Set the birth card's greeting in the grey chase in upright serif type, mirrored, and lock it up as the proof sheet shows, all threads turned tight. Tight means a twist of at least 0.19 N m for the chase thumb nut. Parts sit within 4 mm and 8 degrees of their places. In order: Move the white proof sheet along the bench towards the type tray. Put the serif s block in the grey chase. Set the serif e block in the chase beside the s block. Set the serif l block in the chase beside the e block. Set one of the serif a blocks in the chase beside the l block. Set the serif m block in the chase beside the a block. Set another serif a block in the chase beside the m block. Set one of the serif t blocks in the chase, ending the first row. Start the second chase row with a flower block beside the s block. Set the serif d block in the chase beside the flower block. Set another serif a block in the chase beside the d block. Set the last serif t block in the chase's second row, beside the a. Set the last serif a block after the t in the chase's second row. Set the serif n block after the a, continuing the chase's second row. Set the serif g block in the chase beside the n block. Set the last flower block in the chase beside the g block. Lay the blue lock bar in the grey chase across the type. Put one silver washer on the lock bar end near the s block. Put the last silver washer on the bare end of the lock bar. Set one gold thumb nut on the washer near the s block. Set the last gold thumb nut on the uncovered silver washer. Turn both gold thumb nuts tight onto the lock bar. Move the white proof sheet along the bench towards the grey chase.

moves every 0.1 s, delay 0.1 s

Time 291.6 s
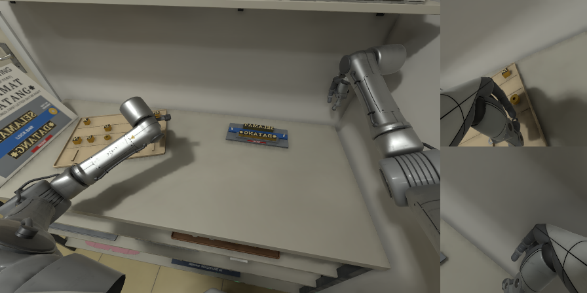C545 R610605413500600500509500600021t514525634i516577635m507547580r489543571e597581305 L431637399500600500531500405000t518461623i519436624m507453571r489456564e385612308 E518545

Lr500499498
hold
L502497499
L509492499500501500500
L519488500500502500500
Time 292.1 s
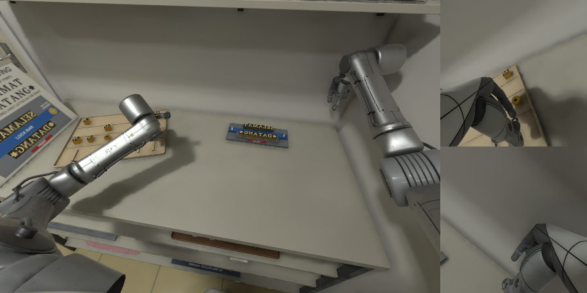C545 R610605413500600500509500600021t514525634i516577635m507547580r489543571e597581305 L431636399500600500531500405000t518461623i519436624m507452570r489455562e385611308 E518545

L534491501500504500500
L547496501500505500500
L557497501500506500500
L563497501500507500500
L566497502500508500500e543502527
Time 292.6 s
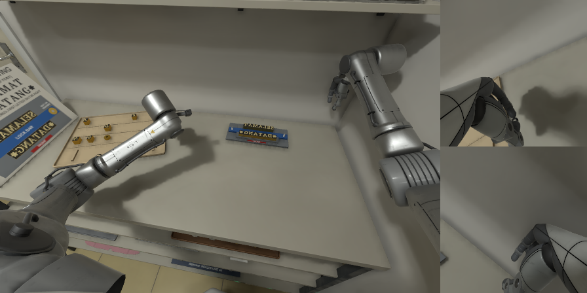C545 R610605413500600500510500600021t514525634i516577635m507547580r489543571e597581305 L454633400500600500523500403000t518461623i519436624m507452570r489455562e396613317 E518545

L566497502500507500500e544500525
L566498501500507500500e546500523
L566498501500507500500e548499521
L566497501500507499500e548497519
L566497501501508499500
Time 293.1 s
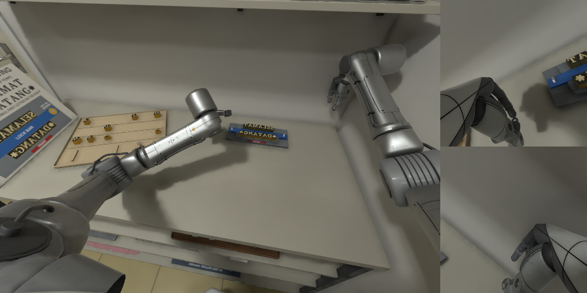C545 R610605413500600500510500600021t514525634i516577635m507547580r489543571e596581305 L489632402499600499510499400000t518461623i519436624m507452570r489455562e419614330 E518545

L565498501501508499500
L565498501501507499500
L565497502500507499500
L565497502500507500500e551484510
L565498502501507500500e551481508
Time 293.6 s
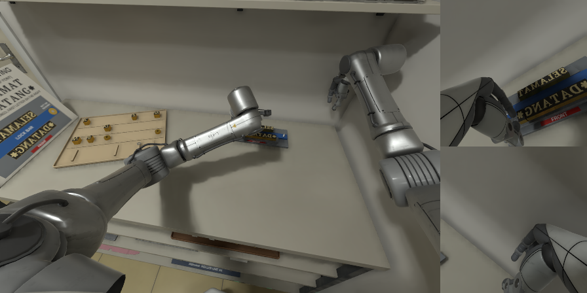C545 R610605413500600500510500600021t514525634i516577635m507547580r489543571e596581305 L523632403499600499496499400000t518461623i519436624m507452570r489455562e446610337 E518545

L565498502501507499500
L564498501501507498500
L562498501501507499500
L555499501501507499500
L545501501501505498500
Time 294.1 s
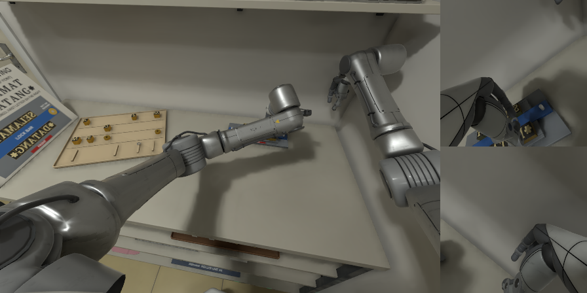C545 R610605413500600500510500600021t514525634i516577635m507547580r489543571e596581305 L558631404498600499483499401000t518461623i519436624m507452570r489455562e474599338 E518545

L529508501501503498500
L514513500501502499500
L504510500
hold
hold
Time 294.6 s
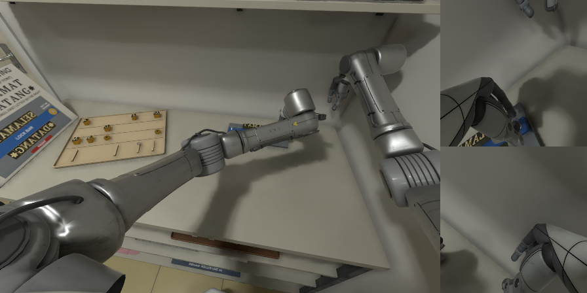C545 R610605413500600500510500600021t514525634i516577635m507547580r489543571e596581305 L569635405499600500479499402000t518461623i519436624m507452570r489455562e487594335 E518545

hold
hold
hold
L497499499
hold
hold
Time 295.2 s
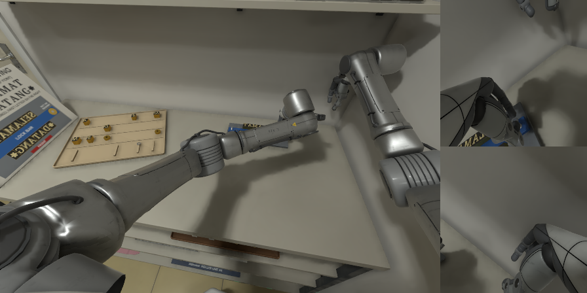C545 R610605413500600500509500600021t514525634i516577635m507547580r489543571e596581305 L569636405499600500479500402000t518461623i519436624m507452570r489455562e487595335 E518545

hold
L498500499
L498502499
L498503499
L499503499
L499502499
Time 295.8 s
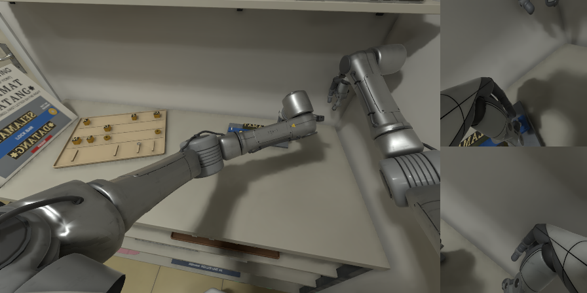C545 R610605413500600500509500600021t514525634i516577635m507547580r489543571e596581305 L569637405500600500479500402000t518461623i519436624m507452570r489455562e486596335 E518545

L499502499
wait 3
L498499499
hold
L498501499
L499502499
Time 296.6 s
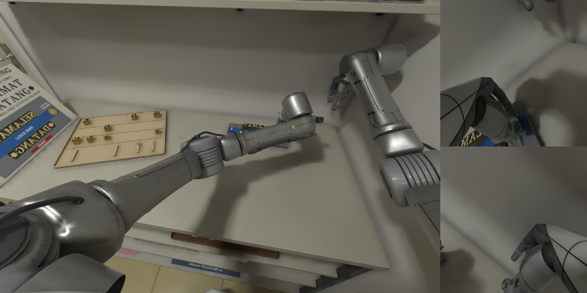C545 R610605413500600500509500600021t514525634i516577635m507547580r489543571e596581305 L569638405500600500479500402000t518461623i519436624m507452570r489455562e486596334 E518545

L499502499
hold
hold
hold
Lt500497499i500503499
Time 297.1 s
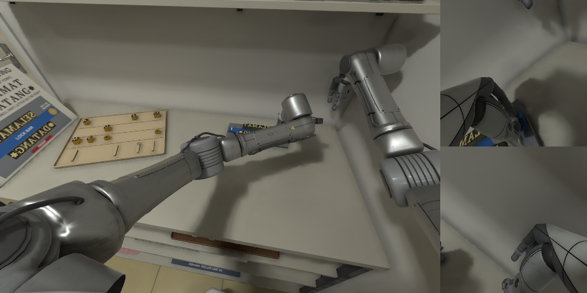C545 R610605413500600500509500600021t514525634i516577635m507547580r489543571e596581305 L569639405499600500479500402000t518461623i519436624m507452570r489455562e487596334 E518545

Lt500501500i500501500
Li500499500
Lt500501500
Lt500502500i500497500m500500501r500500501
Lt499506500i499495500m500501505r500501505
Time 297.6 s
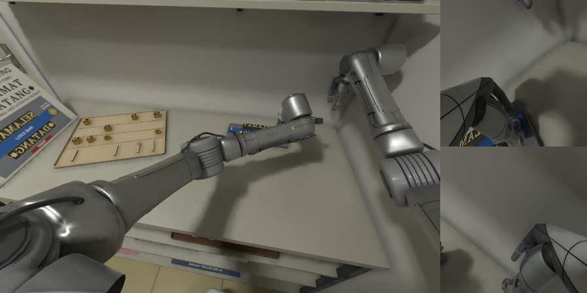C545 R610605413500600500509500600021t514525634i516577635m507547580r489543571e596581305 L569639405500600500479500402002t518462623i519436624m507452570r489455562e487596334 E518545

Lt499507500i499493500m500500507r500501506
Li499496500m500500507r500501506
Li500498500m499500505r500501505
hold
Lm500500502
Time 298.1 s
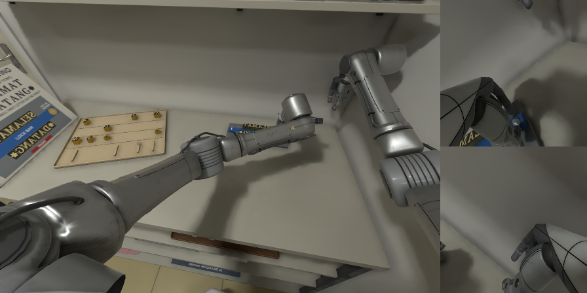C545 R610605413500600500509500600021t514525634i516577635m507547580r489543571e596581305 L569639405500600500479500402011t516469623i518429624m507453578r490457570e487596334 E518545

hold
Lm500500501
hold
L498493499
L498483499e499491505
L489477498500502500500
L473477497500505500500
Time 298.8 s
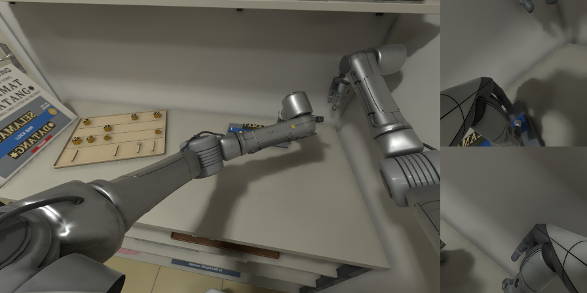C545 R610605413500600500509500600021t514525634i516577635m507547580r489543571e596581305 L569636405500600500479500402012t516469623i518429624m507453580r490457571e486595335 E518545

L455484497500508500500
L442492497499510500500
L436498496499511500500e434516507
L434500495499512500500
L434500495499512500500
